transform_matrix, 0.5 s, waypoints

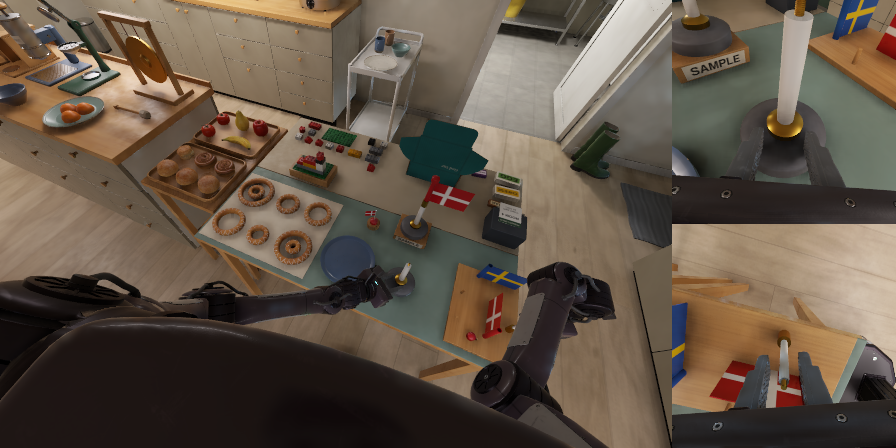R 456 -421 108, 0 0 -100, -97 -25 0, 28. L 482 -55 41, 60 -60 -53, -71 -71 0, 40. Base. Camera 119 22 845, 54 18 -82, 32 -95 0
right matrix: 0.246 -0.969 0.002 0.456 -0.969 -0.246 -0.002 -0.421 0.002 -0.001 -1.000 0.108; gripper: 0.028
left matrix: 0.372 -0.708 0.600 0.482 -0.373 -0.706 -0.601 -0.055 0.850 0.000 -0.527 0.041; gripper: 0.040
base: 0.000 0.000 0.000

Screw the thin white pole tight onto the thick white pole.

right matrix: 0.244 -0.970 0.000 0.457 -0.970 -0.244 -0.003 -0.422 0.003 0.000 -1.000 0.108; gripper: 0.000
left matrix: 0.395 -0.708 0.585 0.479 -0.398 -0.706 -0.586 -0.051 0.828 -0.002 -0.561 0.026
